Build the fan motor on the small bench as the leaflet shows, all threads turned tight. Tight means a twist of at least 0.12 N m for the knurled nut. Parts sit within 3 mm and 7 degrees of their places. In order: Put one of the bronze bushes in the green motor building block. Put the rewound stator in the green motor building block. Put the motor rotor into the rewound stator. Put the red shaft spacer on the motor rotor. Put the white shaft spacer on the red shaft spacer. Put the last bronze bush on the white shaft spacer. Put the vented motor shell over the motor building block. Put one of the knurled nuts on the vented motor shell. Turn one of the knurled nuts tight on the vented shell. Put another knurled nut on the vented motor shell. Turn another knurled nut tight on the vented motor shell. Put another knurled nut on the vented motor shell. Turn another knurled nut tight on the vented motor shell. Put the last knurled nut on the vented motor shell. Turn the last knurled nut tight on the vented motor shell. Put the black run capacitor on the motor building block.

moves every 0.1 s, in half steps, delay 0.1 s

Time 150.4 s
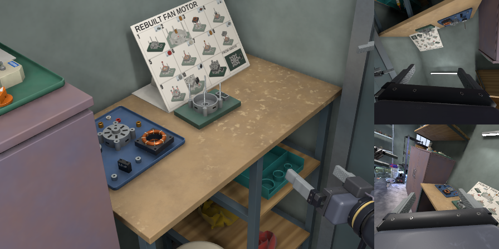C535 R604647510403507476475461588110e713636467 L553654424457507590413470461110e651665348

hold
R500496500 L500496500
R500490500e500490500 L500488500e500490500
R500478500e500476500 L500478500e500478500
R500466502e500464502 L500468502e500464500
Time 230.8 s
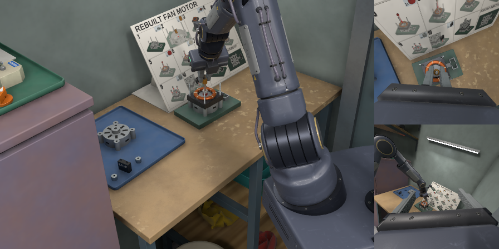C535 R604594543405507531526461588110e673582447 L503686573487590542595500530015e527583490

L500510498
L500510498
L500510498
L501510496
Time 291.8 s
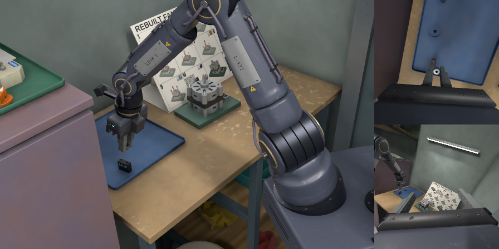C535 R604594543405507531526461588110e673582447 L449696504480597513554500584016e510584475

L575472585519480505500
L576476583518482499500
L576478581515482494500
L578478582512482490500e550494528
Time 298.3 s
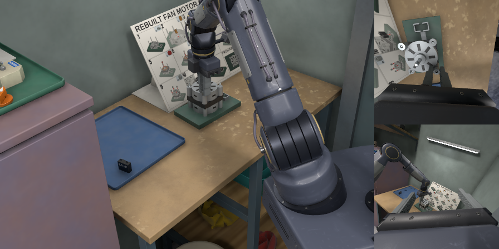C535 R604594543405507531526461588110e673582447 L503691559500600501543500410016e519589495

L494498497500606502500
L494498497500606502500
L494498497500606502500
L494498497500600502510
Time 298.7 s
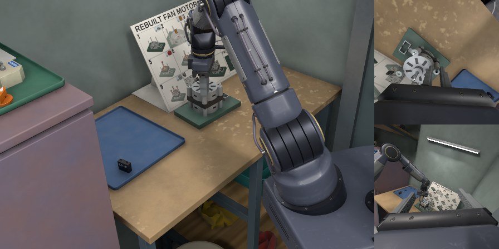C535 R604594543405507531526461588110e673582447 L503691559500600500469500405016e514590493

L494498497500566500508
L494498499500522500500
L494498499500462502500
L494498499500412502500
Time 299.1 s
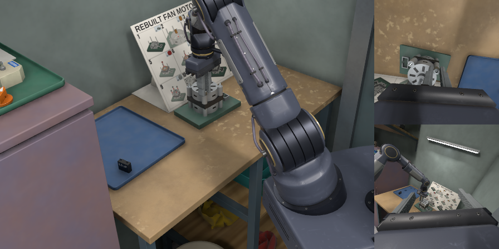C535 R604594543405507531526461588110e673582447 L503691559501600500438500422016e511591492

L494498499500386502500e533490511
L494498497500380502500
L502498498502382500500
L503498496500384500500
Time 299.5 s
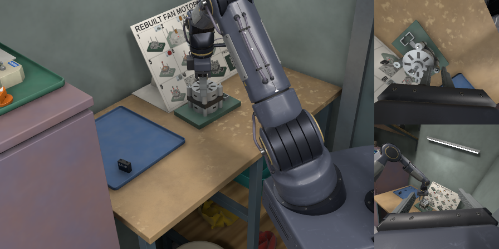C535 R604594543405507531526461588110e673582447 L502691559500600500510500401024e516590494

L500498498500384500500
L500500498500382500500
L500500498500382500500
L502500498500384500500e540498517
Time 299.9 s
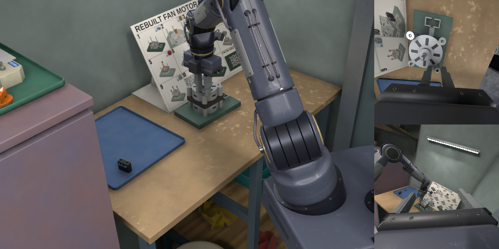C535 R604594543405507531526461588110e673582447 L502691559500600500580500441024e521589496

L502498498500386500500
L502498498500384500500
L500498498500384500500
L498500498500384500500
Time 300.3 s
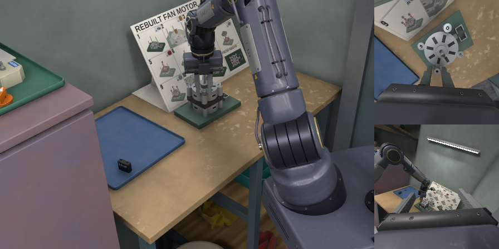C535 R604594543405507531526461588110e673582447 L502691559500600500598500517024e529588499

L498498498500382500500
L500498498500386500500
L500498498500386500500e543508521
L500500498500384500500
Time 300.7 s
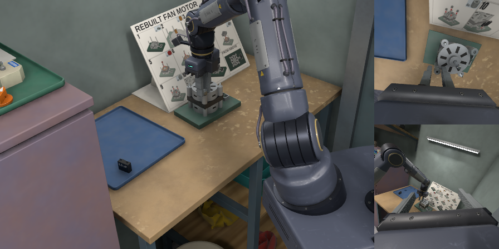C535 R604594543405507531526461588110e673582447 L502690559500600500554500584024e536589502

L500500498500382500500
L500498498502384500500
L500498498502386500500
L500498498500384500500
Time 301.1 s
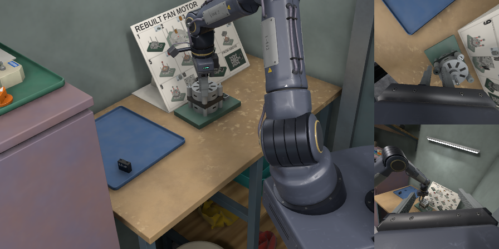C535 R604594543405507531526461588110e673582447 L502690559500600500475500597024e544591506

L500500498500382500500e544526525
L500500498500384500500
L500498498500386500500
L500498498500386500488
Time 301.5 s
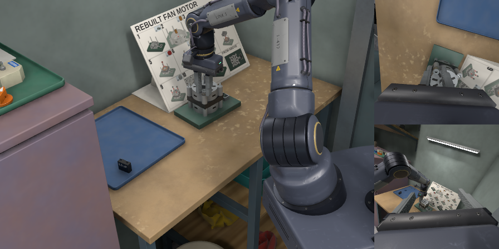C535 R604594543405507531526461588110e673582447 L502691559500600500412500547024e553596511

L500500498502386500500
L500500498500392500500
L498498498500428500500
L496498497500470500500
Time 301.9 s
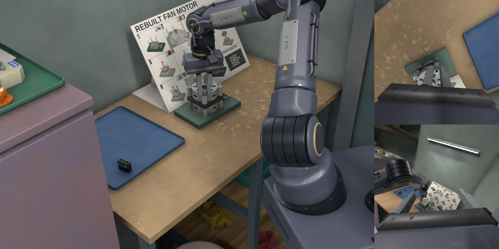C535 R604594543405507531526461588110e673582447 L503691559500600500404500473016e559601515

hold
L496498497500500502495
hold
hold
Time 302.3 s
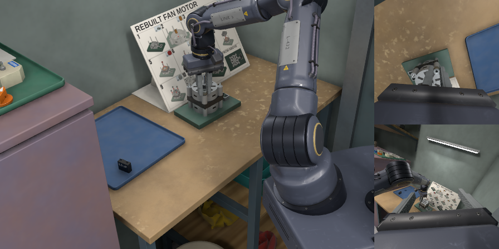C535 R604594543405507531526461588110e673582447 L503691559500600500406500466016e560602515

L496498497500548500500e491492494
L496498497500592500500
L496498497500614500500
L496498497500618500500
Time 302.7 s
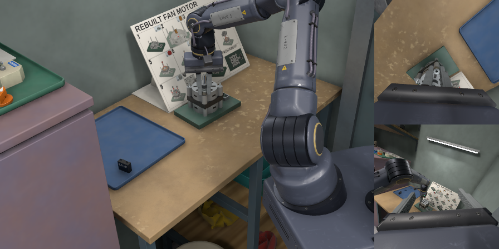C535 R604594543405507531526461588110e673582447 L503691559500600500400500506016e559600514

L496498497500616500500
L496498497500616500500
L496498497500618500500e463478480
L496498497500616500500
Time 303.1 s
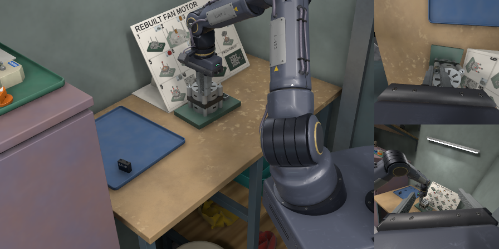C535 R604594543405507531526461588110e673582447 L503691559500600500436500577016e551595509

L496498497500618500500
L496498497500616500500
L496498497500618500500
L496498497500618500500
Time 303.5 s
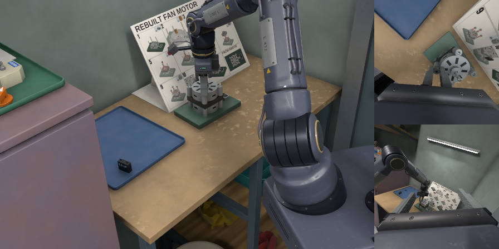C535 R604594543405507531526461588110e673582447 L503691559500600500512500599016e543591505

L496498497500620500500e462492484
L496498497500616500500
L496498497500616500500
L496498497500618500500
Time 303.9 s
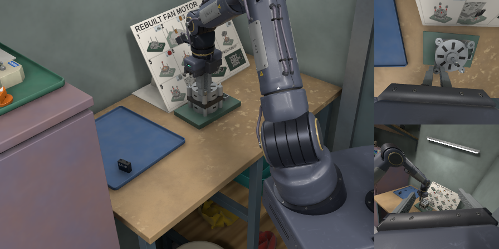C535 R604594543405507531526461588110e673582447 L503691559500600500582500558016e535589502

L496498497500616500500
L496498497500618502500
L496498497500616502500
L496498497500618500500
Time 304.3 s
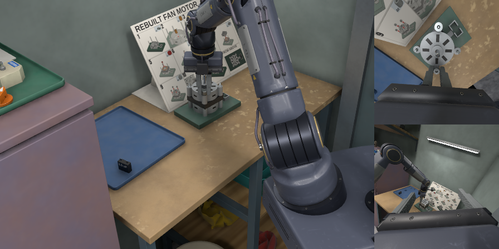C535 R604594543405507531526461588110e673582447 L503691559500600500598500479016e527588498

L496498497500614500500e472502487
L496498497500616500500
L496498497500616500500
L496498497500618500500
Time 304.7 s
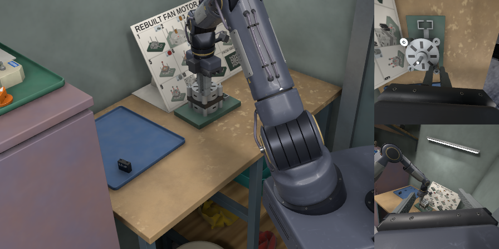C535 R604594543405507531526461588110e673582447 L503691559500600500552500415016e521589496

L496498497502618500500
L496498497502618500500
L496498497500618500500
L496498497500608502510e481506493
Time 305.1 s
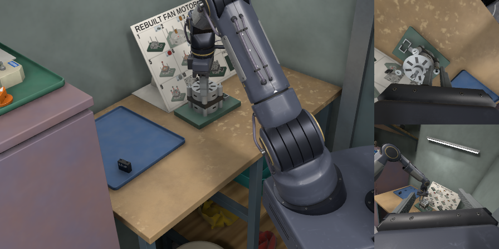C535 R604594543405507531526461588110e673582447 L503691559500600500473500404016e514590493

L496498497500574502508
L496498497502524500500
L496498497500464500500
L496498497500414500500
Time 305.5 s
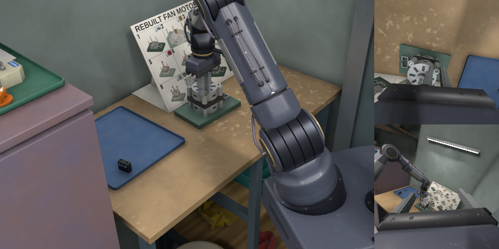C535 R604594543405507531526461588110e673582447 L503691559500600500438501421016e511591492

L496498497500388502500
L496498497500380502500
L496498497500380502500
L498498498500384500500
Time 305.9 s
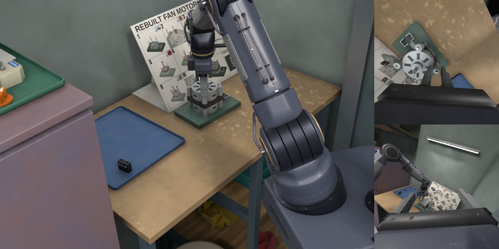C535 R604594543405507531526461588110e673582447 L502691559500600500511500401024e515590494

L502498498500384500500e536494514
L502498498500382500500
L502498498500386500500
L500498498500386500500
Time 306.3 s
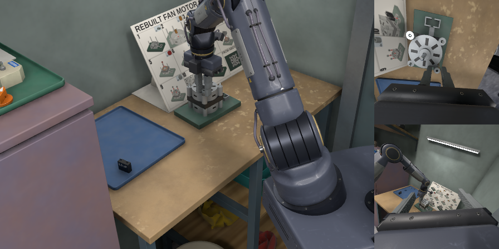C535 R604594543405507531526461588110e673582447 L502691559500600500581500441024e522589496

L498498498500384500500
L500498498500382500500
L500500498500386500500
L500500498500384500500e543502519
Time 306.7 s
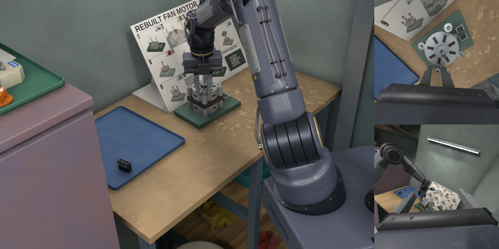C535 R604594543405507531526461588110e673582447 L502691559500600500598500519024e528588499

L500498498500384500500
L502498498500382500500
L500498498500384500500
L500498498500384500500
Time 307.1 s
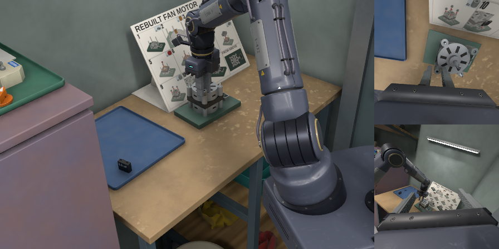C535 R604594543405507531526461588110e673582447 L502691559500600500553500585024e536589502

L500500498500384500500
L500500498500384500500
L500500498500384500500e545518523
L500498498500384500500
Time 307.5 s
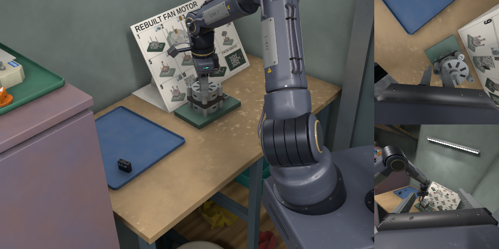C535 R604594543405507531526461588110e673582447 L502691559500600500475500597024e544591506

L500498498500384500500
L498498498500384500500
L500498498500384500500
L500500498500384502488
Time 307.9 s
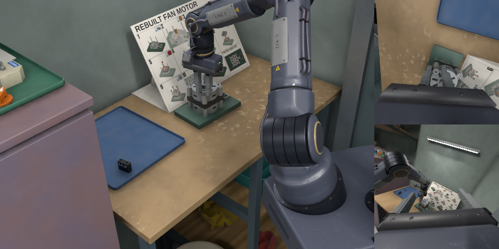C535 R604594543405507531526461588110e673582447 L502690559500600500412500548024e552596511

L500500498500382502500e541534523
L500500498502394500500
L500498498502432500500
L496498497500472500500
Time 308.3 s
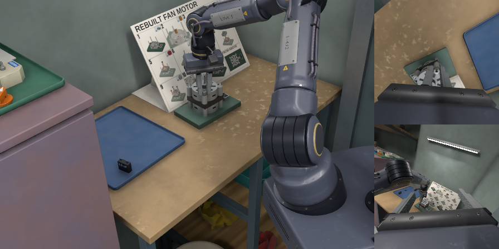C535 R604594543405507531526461588110e673582447 L503691559500600500404500472016e560601515

hold
L496498497500500500495
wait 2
L496498497500546502500
L496498497500592502500
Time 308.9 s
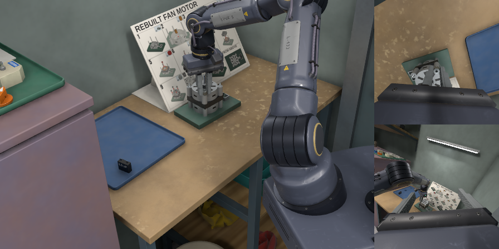C535 R604594543405507531526461588110e673582447 L503691559500600500406500466016e561602515

L496498497500614500500e469472481
L496498497500616500500
L496498497500616500500
L496498497500616500500
